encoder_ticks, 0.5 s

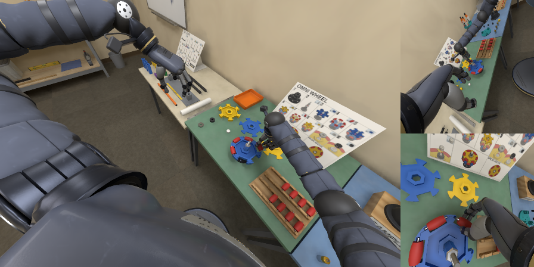R joints 49 10 -56 69 26 -98 99, 588 -77 909, -18 27 -94, 53 -78 -33, 19, tips 15 30 125, 24 63 125, 7 64 125, -10 43 56, -22 41 51. L joints -17 109 23 112 138 -62 -51, 422 299 1230, 0 -1 -100, -31 95 -1, 49, tips 15 -15 124, 24 -79 126, 6 -79 125, -10 -41 66, -22 -40 59. Torso joints 822. Base. Camera 115 35 1523, 51 28 -81, 47 -88 0
2608,2163,1412,2838,2347,938,3171,19,15,30,125,24,63,125,7,64,125,-10,43,56,-22,41,51,1859,3292,2311,3322,3612,1338,1462,49,15,-15,124,24,-79,126,6,-79,125,-10,-41,66,-22,-40,59,822,0,0,2048

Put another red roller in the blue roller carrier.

2604,2157,1406,2823,2338,951,3171,4,17,45,120,23,55,123,6,59,123,-10,43,56,-21,41,51,1859,3292,2311,3322,3613,1338,1463,50,15,-15,125,24,-79,126,6,-80,125,-10,-41,66,-21,-39,59,822,0,0,2048
